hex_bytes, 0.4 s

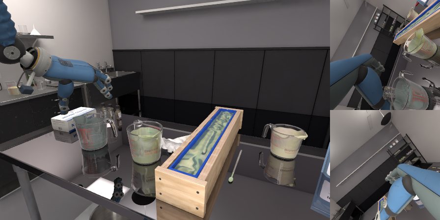R 309 -22 285, -44 26 86, 87 -11 48, 154, tips 26 -17 196, 37 167 198, 7 168 200, -22 168 194. L -320 204 739, -11 82 56, -82 24 -51, 154, tips 27 18 196, 37 -164 199, 7 -168 200, -22 -169 194. Camera 1315, -1 32 95, 100 2 0

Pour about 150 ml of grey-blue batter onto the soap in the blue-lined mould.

8008008008008008000008008008008008008008008008008008008008647C68456327BE5A2000800800800800800800800800800800800800
